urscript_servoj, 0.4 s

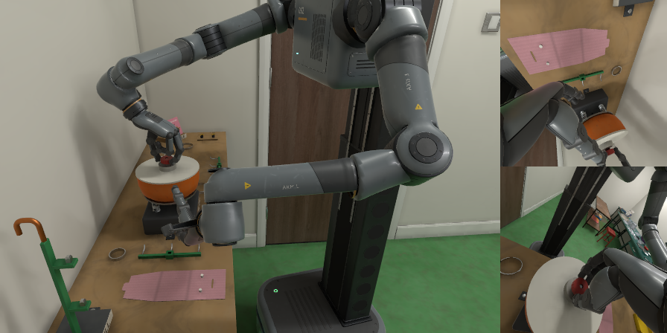R joints 68 21 -66 63 106 -95 -105, 527 2 209, 0 0 -100, -92 38 -1, 28, tips 16 22 123, 25 68 125, 6 65 125, -13 40 66. L joints 1 43 -16 95 99 -60 106, 510 188 151, 31 -95 10, 2 11 99, 96, tips 17 13 122, 29 -106 123, 6 -107 124, -18 -107 121. Torso joints 802. Base. Camera 505 837 579, -22 -87 -44, -97 25 0
servoj([1.1873, 0.3656, -1.1544, 1.0955, 1.8495, -1.6507, -1.8360]) # right
rq_move(180) # right
set_thumb([0.016, 0.022, 0.123]) # right
set_index([0.025, 0.068, 0.125]) # right
set_middle([0.006, 0.065, 0.125]) # right
set_ring([-0.013, 0.040, 0.066]) # right
servoj([0.0173, 0.7576, -0.2863, 1.6622, 1.7287, -1.0386, 1.8421]) # left
rq_move(0) # left
set_thumb([0.017, 0.013, 0.122]) # left
set_index([0.029, -0.106, 0.123]) # left
set_middle([0.006, -0.107, 0.124]) # left
set_ring([-0.018, -0.107, 0.121]) # left
set_torso([0.802])
set_base([0.000, 0.000, 0.0000])

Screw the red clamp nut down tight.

servoj([1.0174, 0.6503, -1.1094, 1.5224, 1.7535, -1.1634, -1.0894]) # right
rq_move(230) # right
set_thumb([0.019, 0.049, 0.115]) # right
set_index([0.024, 0.053, 0.121]) # right
set_middle([0.006, 0.053, 0.120]) # right
set_ring([-0.013, 0.040, 0.062]) # right
servoj([0.0160, 0.7566, -0.2858, 1.6596, 1.7300, -1.0387, 1.8377]) # left
set_thumb([0.018, 0.014, 0.121]) # left
set_index([0.029, -0.106, 0.124]) # left
set_torso([0.803])
set_base([0.000, 0.000, -0.0002])
